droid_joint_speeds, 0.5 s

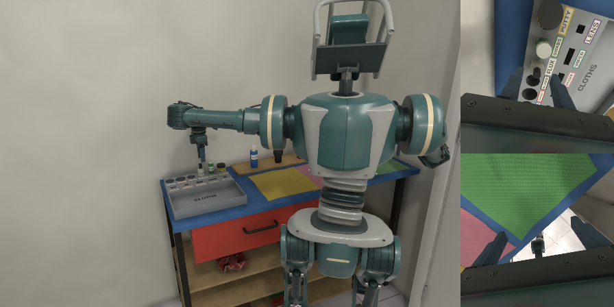R joints 48 23 -31 82 42 -114 28, 530 -221 103, 0 0 -100, 0 -100 0, 110. L joints 56 100 -70 93 95 -76 -63, 312 592 128, 0 0 -100, -83 -56 0, 46. Torso joints 387. Base. Camera -948 68 685, 89 27 -37, 27 -96 -6

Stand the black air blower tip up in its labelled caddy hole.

[0.00, 0.00, 0.00, 0.00, 0.00, 0.00, 0.00, 0.00, 0.09, -0.40, 0.27, 0.10, -0.20, -0.37, 0.48, 0.58, 0.000, 0.000, 0.000, 0.000]
